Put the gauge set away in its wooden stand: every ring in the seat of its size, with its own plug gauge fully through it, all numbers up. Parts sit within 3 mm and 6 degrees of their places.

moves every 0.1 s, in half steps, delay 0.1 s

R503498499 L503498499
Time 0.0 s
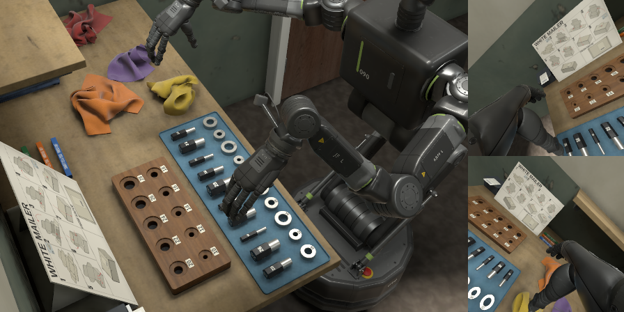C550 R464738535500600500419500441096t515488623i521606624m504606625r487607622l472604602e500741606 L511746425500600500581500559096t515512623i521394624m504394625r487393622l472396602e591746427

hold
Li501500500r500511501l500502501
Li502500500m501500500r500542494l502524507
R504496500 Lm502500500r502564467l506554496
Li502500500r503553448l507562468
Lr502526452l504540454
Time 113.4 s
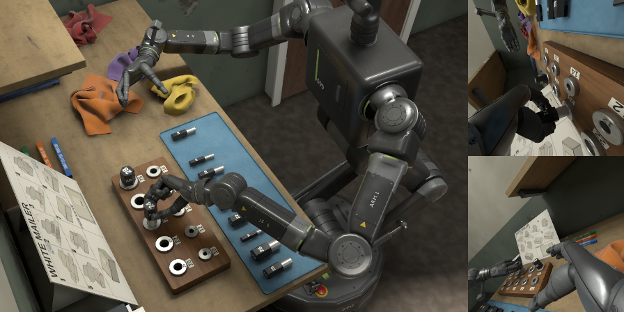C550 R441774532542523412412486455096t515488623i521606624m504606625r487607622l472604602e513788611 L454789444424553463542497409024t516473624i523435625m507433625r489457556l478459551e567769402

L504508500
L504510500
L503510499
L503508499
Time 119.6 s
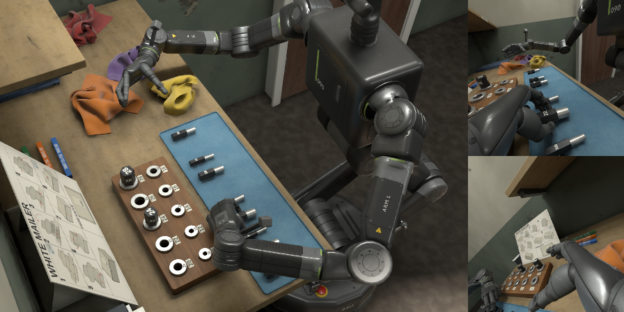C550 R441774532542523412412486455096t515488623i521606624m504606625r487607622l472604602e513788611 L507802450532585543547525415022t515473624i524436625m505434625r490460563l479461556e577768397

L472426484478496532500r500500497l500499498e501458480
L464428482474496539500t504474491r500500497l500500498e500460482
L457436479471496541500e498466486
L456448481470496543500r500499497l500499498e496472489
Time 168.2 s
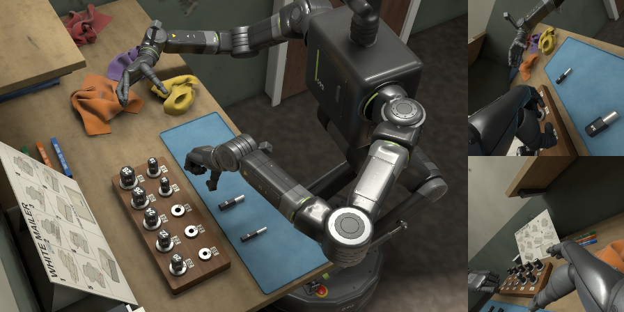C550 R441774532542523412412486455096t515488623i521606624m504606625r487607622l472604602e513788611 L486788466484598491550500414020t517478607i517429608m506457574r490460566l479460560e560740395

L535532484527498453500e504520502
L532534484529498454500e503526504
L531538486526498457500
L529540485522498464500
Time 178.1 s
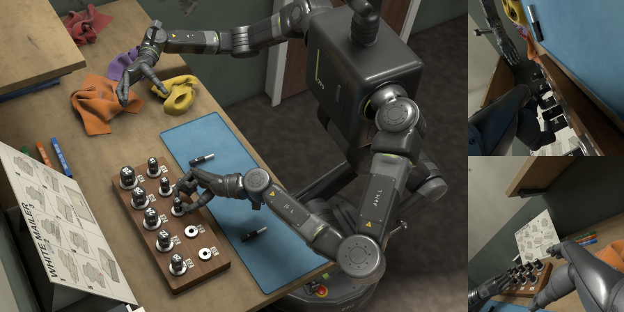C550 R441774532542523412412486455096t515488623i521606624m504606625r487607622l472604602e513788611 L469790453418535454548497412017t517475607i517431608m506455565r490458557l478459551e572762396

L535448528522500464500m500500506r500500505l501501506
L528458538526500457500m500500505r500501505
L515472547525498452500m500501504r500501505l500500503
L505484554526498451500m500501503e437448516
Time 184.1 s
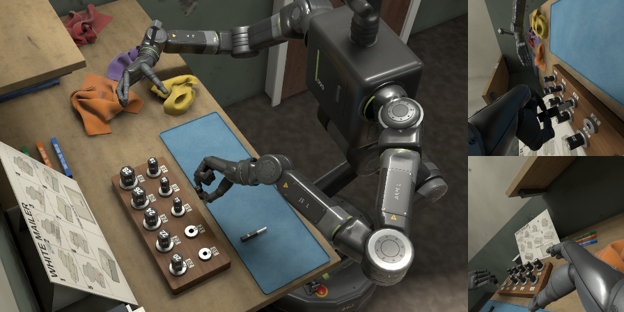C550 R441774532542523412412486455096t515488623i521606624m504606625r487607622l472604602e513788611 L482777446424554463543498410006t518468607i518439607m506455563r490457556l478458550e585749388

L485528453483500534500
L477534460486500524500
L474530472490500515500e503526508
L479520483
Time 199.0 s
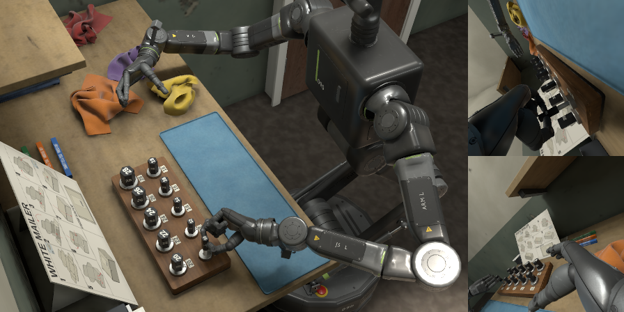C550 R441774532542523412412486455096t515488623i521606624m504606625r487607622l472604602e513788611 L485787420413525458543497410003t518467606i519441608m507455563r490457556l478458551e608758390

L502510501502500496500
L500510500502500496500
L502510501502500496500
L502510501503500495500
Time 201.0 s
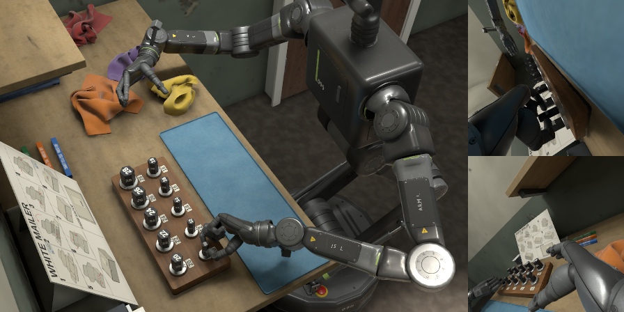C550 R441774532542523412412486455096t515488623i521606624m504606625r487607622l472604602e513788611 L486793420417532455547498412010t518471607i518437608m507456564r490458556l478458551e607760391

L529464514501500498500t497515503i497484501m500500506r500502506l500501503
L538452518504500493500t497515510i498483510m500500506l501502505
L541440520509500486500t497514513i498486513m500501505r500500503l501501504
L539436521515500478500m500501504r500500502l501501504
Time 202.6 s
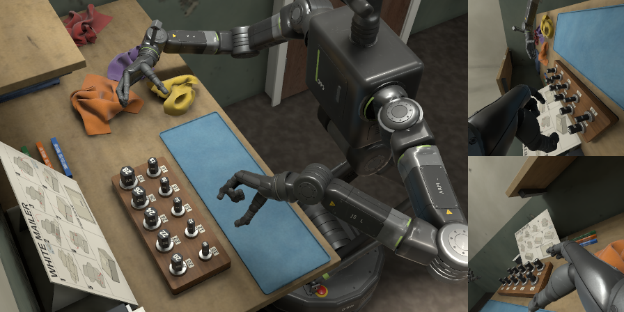C550 R441774532542523412412486455096t515488623i521606624m504606625r487607622l472604602e513788611 L501765429434567466548502412045t515494621i515412622m507457574r490460566l479461560e610738386

hold
hold
hold
hold
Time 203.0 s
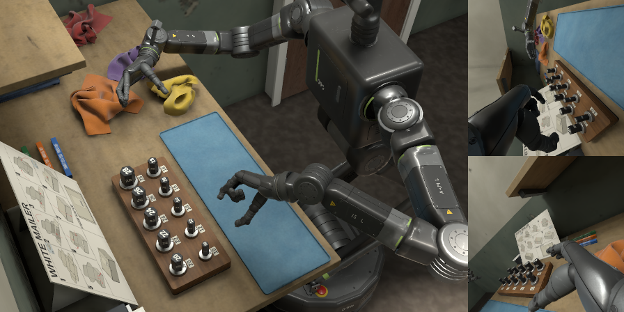C550 R441774532542523412412486455096t515488623i521606624m504606625r487607622l472604602e513788611 L501765429434567466548502412045t515494621i515412622m507457574r490460566l479461560e610737386

done
